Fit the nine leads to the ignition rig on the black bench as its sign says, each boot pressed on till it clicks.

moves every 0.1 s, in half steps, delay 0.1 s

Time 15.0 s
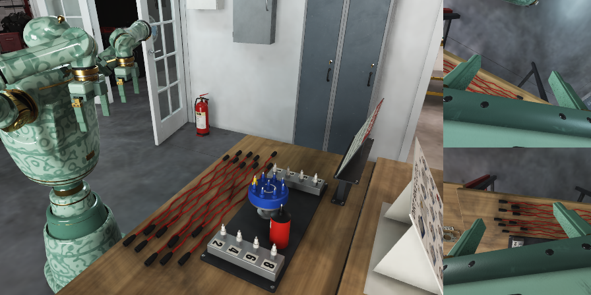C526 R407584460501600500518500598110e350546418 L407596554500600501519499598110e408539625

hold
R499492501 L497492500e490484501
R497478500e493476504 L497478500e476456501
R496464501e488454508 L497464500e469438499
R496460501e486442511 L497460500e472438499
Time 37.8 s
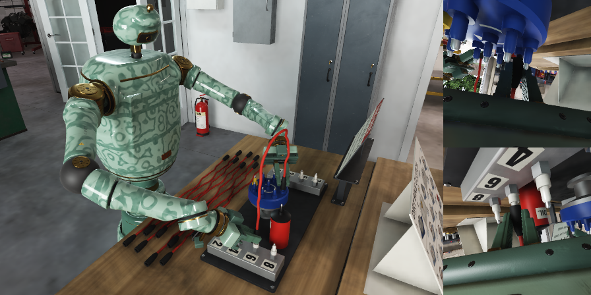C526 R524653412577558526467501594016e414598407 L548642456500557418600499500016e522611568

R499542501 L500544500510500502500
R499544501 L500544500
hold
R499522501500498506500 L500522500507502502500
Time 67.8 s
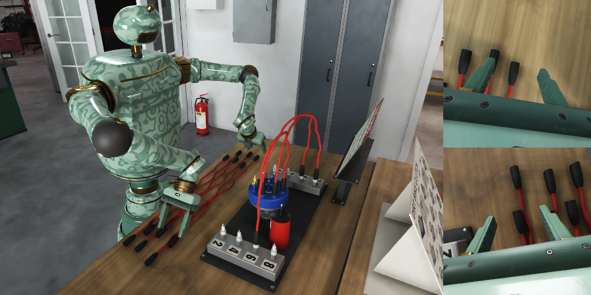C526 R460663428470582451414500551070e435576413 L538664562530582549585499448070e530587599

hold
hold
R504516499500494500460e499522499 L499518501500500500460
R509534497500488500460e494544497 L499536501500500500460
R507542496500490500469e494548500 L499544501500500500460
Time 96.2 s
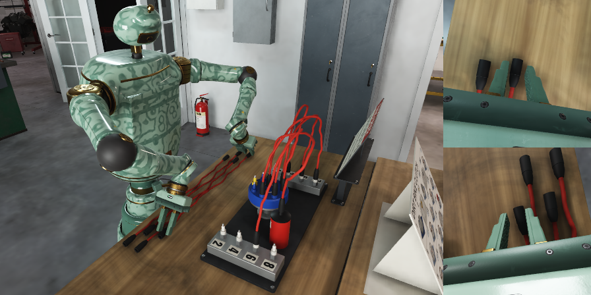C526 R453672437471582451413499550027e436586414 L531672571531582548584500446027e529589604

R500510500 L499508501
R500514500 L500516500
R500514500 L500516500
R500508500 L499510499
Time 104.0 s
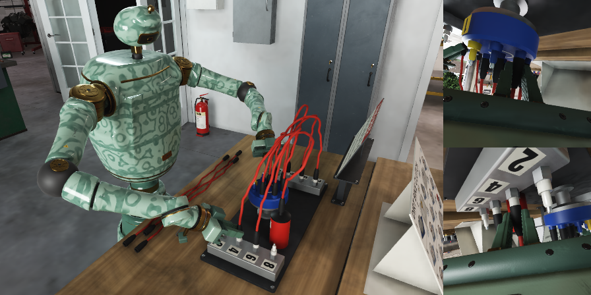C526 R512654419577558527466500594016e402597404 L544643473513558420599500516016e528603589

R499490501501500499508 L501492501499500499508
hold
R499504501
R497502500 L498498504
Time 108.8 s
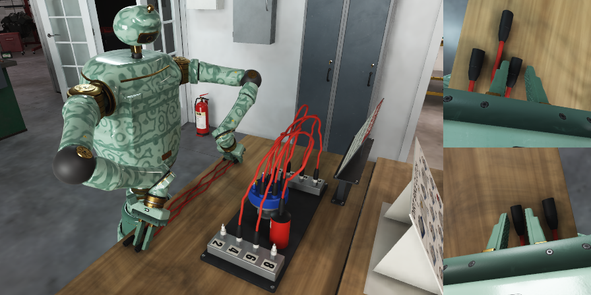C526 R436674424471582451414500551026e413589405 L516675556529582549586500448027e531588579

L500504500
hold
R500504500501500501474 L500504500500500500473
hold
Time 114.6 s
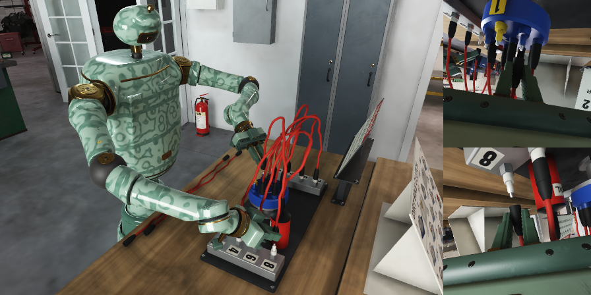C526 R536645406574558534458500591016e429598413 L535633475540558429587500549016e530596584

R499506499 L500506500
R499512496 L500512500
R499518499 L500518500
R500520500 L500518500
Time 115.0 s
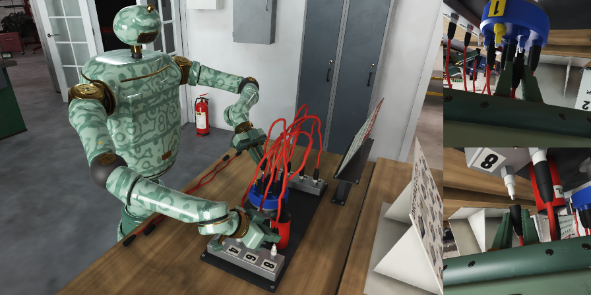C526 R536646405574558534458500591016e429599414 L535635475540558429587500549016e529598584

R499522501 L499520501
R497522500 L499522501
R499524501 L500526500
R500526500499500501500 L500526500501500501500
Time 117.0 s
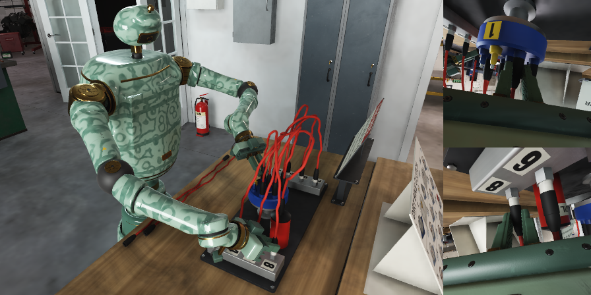C526 R536654405574557534458500591016e431605417 L535643475540558429587500549016e528601584

R499494501
hold
R489494497 L494494508
R469480488 L482480528
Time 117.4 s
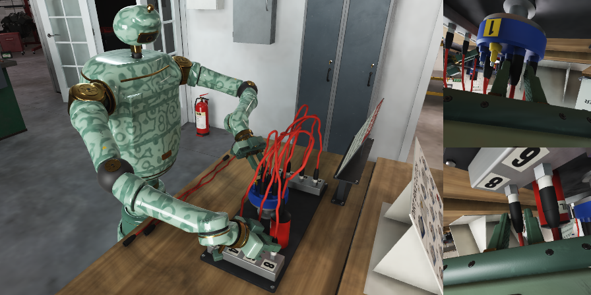C526 R536653405574557534458500591024e430604416 L535642475541557429587500549024e528601585

R445468483499500501500 L473468547503500500500
R427462487494498506500 L469464557508504500500
R417466499488494514500 L476472556518510499500
R412474517483490519500 L483484549527514499500
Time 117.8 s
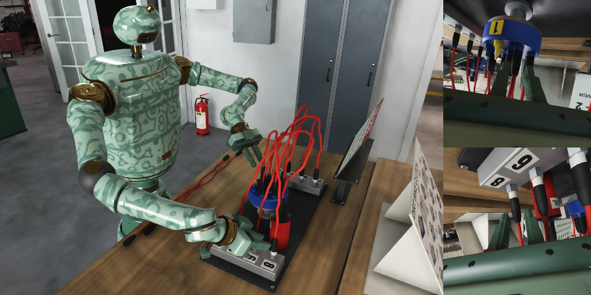C526 R524647402573560533458502591024e415599408 L530635484539560430588498547024e529596593

R413484530480488525500e433442470 L490492542535516500500
R411486534477488528500 L492494541538518500500
R410486533478488529500 L493494539538518500500
R411484534477488528500 L492496541537518501500
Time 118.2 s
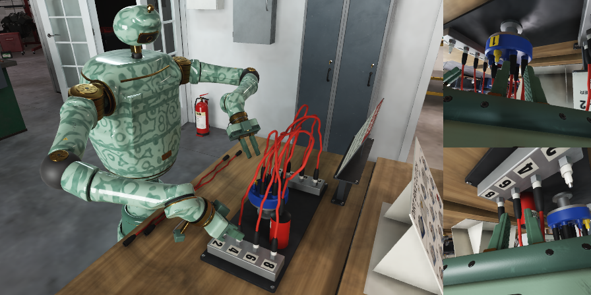C526 R506643408559576527451508587024e401588402 L528634493532575442593487535024e531585594

R413484533477488528500 L492494541538518500500
R414486532477490528500 L493496542537518498500e503448492
R414490532478490529500 L493498545537518498500e502454493
R417494532478488529500 L492504552537518501500
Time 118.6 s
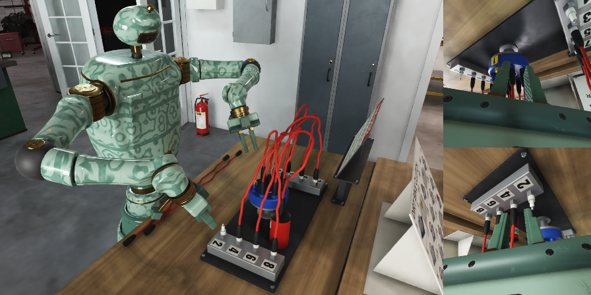C526 R488640415542589516443512581024e392581401 L526633502526588459596480518024e532575593

R424500531477488528540 L490512559537518501540
R430508531477488528540 L491518566538518500540
R434516532477488528540 L492526573537518498534
R438522534478488529500 L492532579537518498500
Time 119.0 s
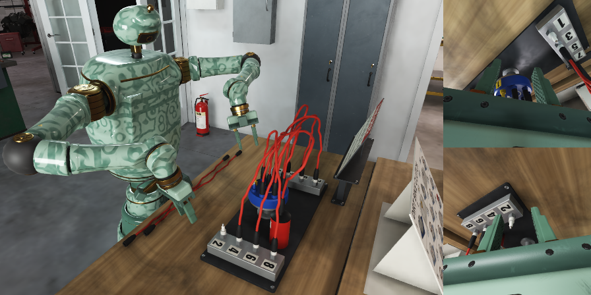C526 R472641421523597504435513575069e390579401 L525635514522596480597478499069e532571594

R444528534478490529500 L491540586537518498500
R448532533475490529500 L489544590538518500500
R450534531475488529500e547500500 L491546592538516500500
R451534533477488528500e554498501 L492546593537518498500
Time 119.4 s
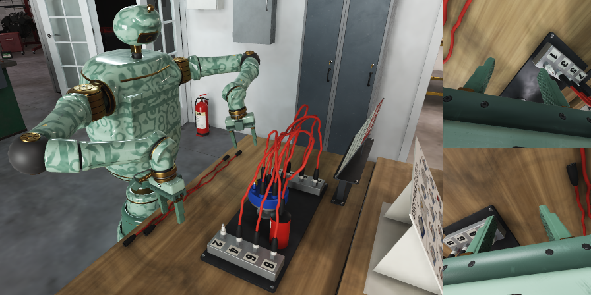C526 R461647428504599488427511568069e397579401 L522644532521598502596480481070e531572598

R451534533478490526500 L490546595537518498500
R451534533477490528500 L490546595537518498500
R451532533477490528500 L490544595538516500500
R452532531477490528500 L491544592538516500500
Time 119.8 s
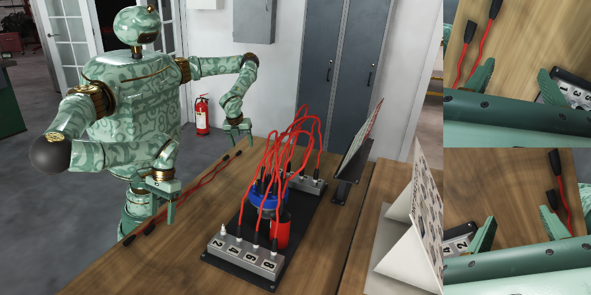C526 R451655434487595471421507560069e410580403 L521653551524594524592486464070e531575601

R454530530478490526500 L492542588535516500500
R455528529481490524500 L492538582533516499500
R463522524483492519500 L494530569527514499500
R474516519487494515500 L494522549520510498500e497528511
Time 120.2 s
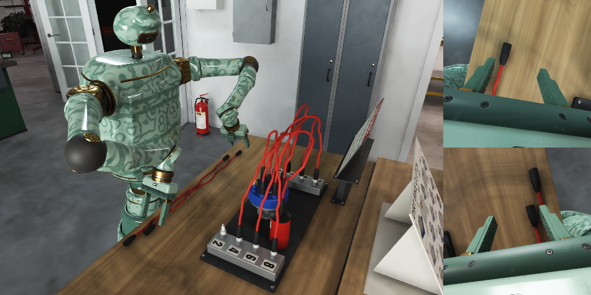C526 R442661440474586456416502554069e426583408 L519661569528586544587496451070e530579602

R486510511493496510500 L496514531513506499500e495528513
hold
hold
hold
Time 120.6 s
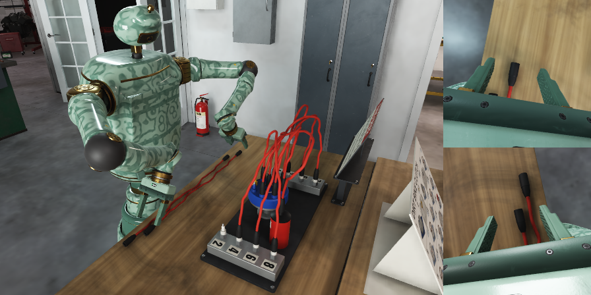C526 R439663442470582451414499552069e430584410 L518664575530582549585500448070e530582604

hold
R501518499500496500460 L499518501500500500460
R502534496500492500460 L499536501500502500460
R500540497500492500460 L497542500500502500472
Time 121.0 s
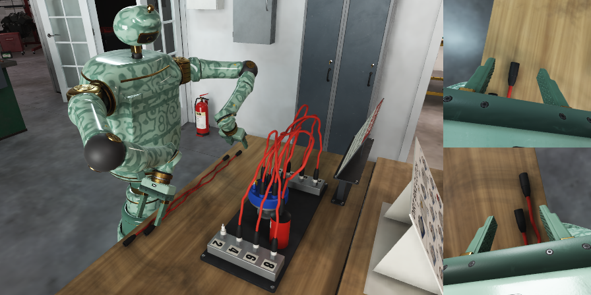C526 R439666442471582451414499550051e430587411 L518666575530582549585500448039e530585603

R501534499 L499534499
R504520499 L499520499
R509508497
R507502496
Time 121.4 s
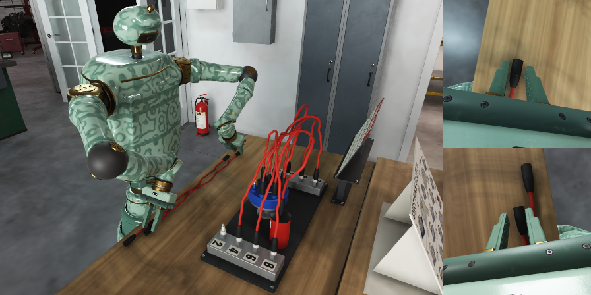C526 R440671441472582450412499548027e430590411 L518672575530582549585500447027e530588602

R504504496 L499500501
R501510499 L499508501
R500514500 L500516500
R500514500 L500516500
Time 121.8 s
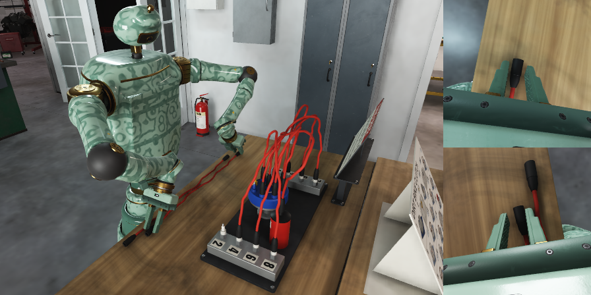C526 R441673441472582450412499548027e430592412 L518673575530582548585500447027e529589602

R500508500 L500510500
hold
hold
R499504501500500500473 L499506501499500501473
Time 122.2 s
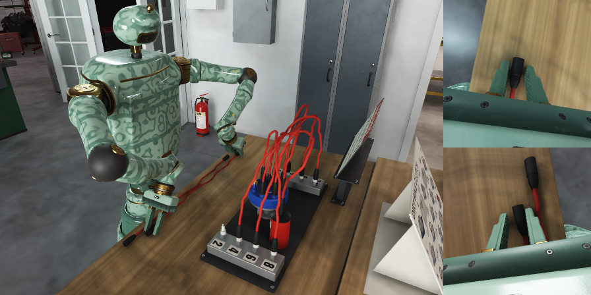C526 R441674441472582450412500548027e430592412 L518675575531582549585500447027e529590601

hold
hold
R499504501 L504506499499498499500
hold
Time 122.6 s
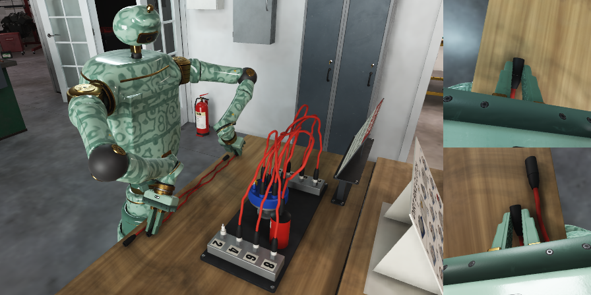C526 R441674441473582449412501548016e430592412 L518675575530582549585501447016e529590601

hold
R500480506 L502480493
R505454509503500500500 L499454484496500498500
R513434505507502493500e482454484 L494432470489494497500
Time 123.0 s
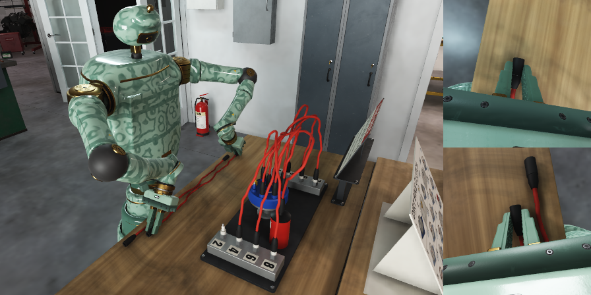C526 R441671441473582450412500548016e431589412 L518672574530582548585500447016e530587601

R516432499512506486500e458454473 L491428456482486495500
R517448486516510482500 L496442446475480494500
R519470476519512479500 L503462442472478494500
R521480472519512476500 L504472441469478494500
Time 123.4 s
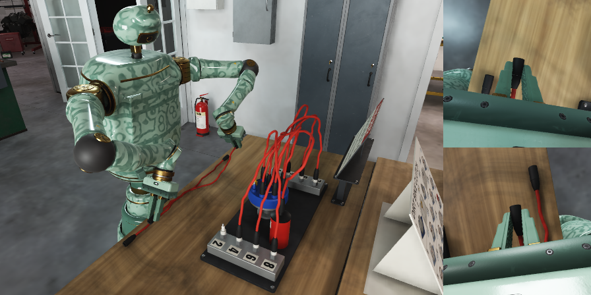C526 R445660440479589459415504552016e419582405 L517660564529587539590489457016e531579601

R521480472519512476500 L503472439468476492500
R518480472519512476500 L504472441468476492500
R518480472520510475500 L504472441466478493500
R521480472520510475500 L504472441466478493500
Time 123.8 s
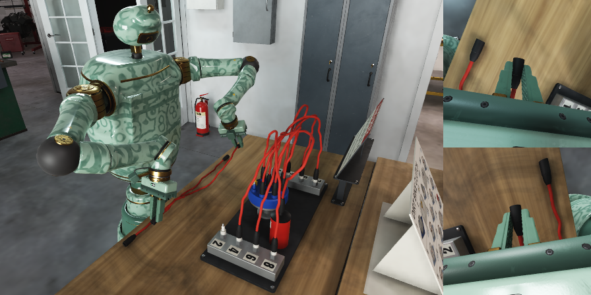C526 R449656434491596473421510560016e400581402 L518654552529593524595477477016e531576600

R521478472519512476500 L506472442468476492500
R521478472519512476500 L507472441468476492500
R521478472520510475500 L507470441468478492500
R521478472520510475500 L506470439468478492500
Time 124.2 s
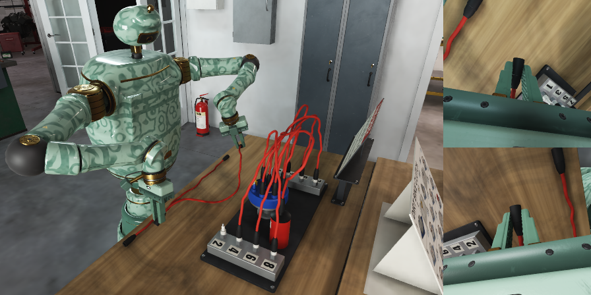C526 R453651428506599487428513568016e386580402 L520648540531595507595469500016e531575598

R519476474519512476500 L504470441468478492500
R521476472519512476500 L506470442468476492500
R521476472519512476500 L507470444468478492500
R521476472520512475500 L507470441468478492500
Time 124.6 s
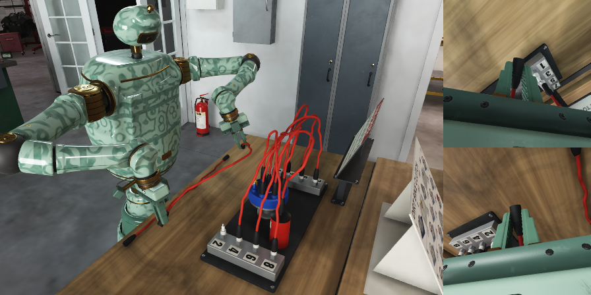C526 R458646422523597500436515575016e375579404 L521642527537593491591466523016e532573594

R521476472520510475500 L507468441468478492500
R521476472519510476500 L506468442466476493500
R522476474519512476500 L506468439466476493500
R532478481519512476500 L500472431468478492500
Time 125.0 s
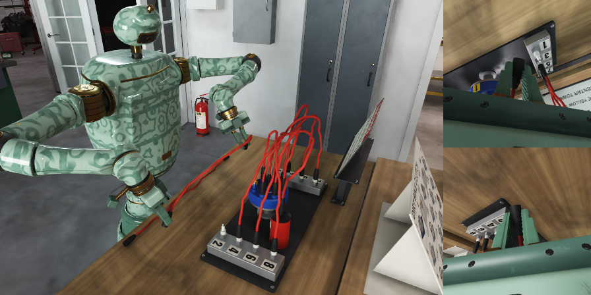C526 R462641416539591511444514582016e369579406 L523636515544587477583469546016e532573589

R540484487519512476500 L497476418468478492500
R550492497519510476500 L491480404468478492500
R558498509519510476500 L487482394470478492500
R563504520518510478500 L479488388473480492500
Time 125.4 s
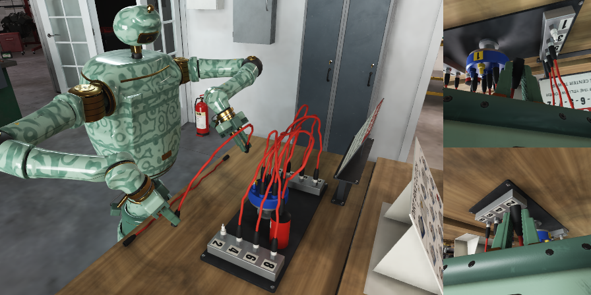C526 R471639414555581520453510588016e371580405 L522631497554577467573477565016e531574571

R567510527515510481500 L475492386475482494500
R571512532515510481500 L478496386473482495500
R574514532516508482500 L487500391472482494500
R576518533516508482500e558518492 L511506410473482492500
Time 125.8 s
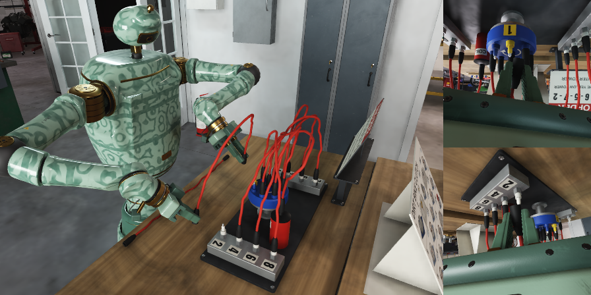C526 R486641420567570525460506592016e380583403 L518630473562568462561488578016e524578549

R573520530515508481500 L534512434475484494500
R559516524512508483500 L544514459479486495500
R542512518509506489500 L536512477485490495500
R521504510 L520504489
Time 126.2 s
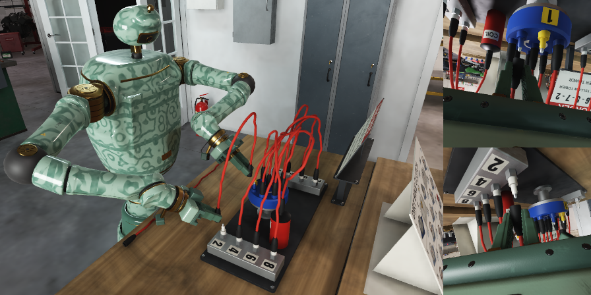C526 R499644425576559528466500594016e390587402 L525632460569559459552499586016e521584544

hold
hold
L500500503
hold
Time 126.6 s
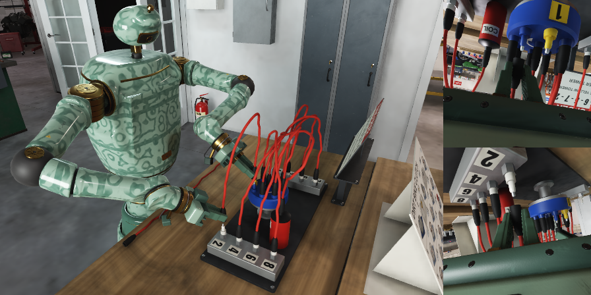C526 R501645426577558528466500594016e391588402 L526633459570558459551500586016e521585544

hold
hold
hold
hold
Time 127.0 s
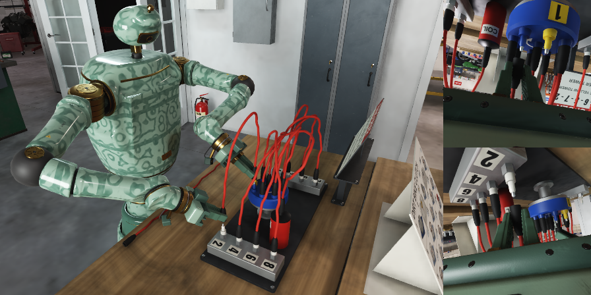C526 R501645426577558528466500594016e391588402 L526633459570558459551500586016e521585544

hold
hold
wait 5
R499506501 L500506500
R499514501 L501512501
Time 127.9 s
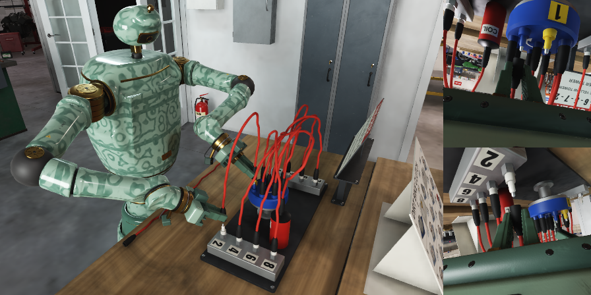C526 R501645426577558528466500594016e391588402 L526633459570558459551500586016e521585544

R499518501 L501516501499500499500
R499520501 L500518503
R499522501 L499522501
R499522501 L497522500
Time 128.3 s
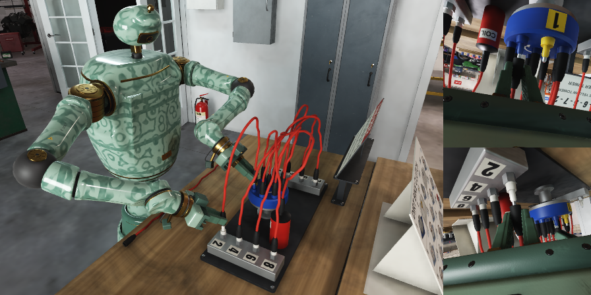C526 R501649426577558528466500594016e392590403 L527638460571557458551500586016e520588544

R499524501499500501500 L499524499501500501500
R500526500 L500526500501500504500
R500530500498500504500 L500530503
R499534501498500507500 L500534500503500506500
